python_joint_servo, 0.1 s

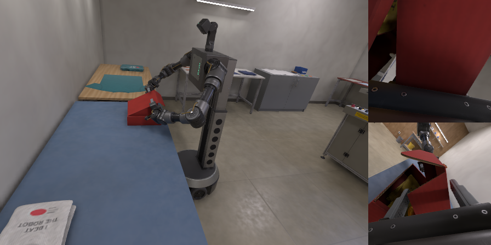R joints 40 48 -74 94 -14 45 -21, 456 -123 139, 1 100 1, 44 -1 90, 83. L joints 37 42 -71 95 -13 39 -22, 458 67 146, 4 -100 7, 44 7 90, 60. Torso joints 789. Base. Camera 622 1415 714, -27 -84 -46, -96 24 12
right.servo_j([0.702, 0.846, -1.290, 1.641, -0.243, 0.781, -0.373])
right.gripper.move(0.083)
left.servo_j([0.651, 0.737, -1.236, 1.664, -0.222, 0.675, -0.376])
left.gripper.move(0.060)
torso.move(0.789)
base.move(0.000, 0.000, 0.000)

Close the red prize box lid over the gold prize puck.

right.servo_j([0.702, 0.917, -1.285, 1.634, -0.262, 0.832, -0.368])
left.servo_j([0.651, 0.735, -1.236, 1.659, -0.223, 0.681, -0.374])
left.gripper.move(0.053)
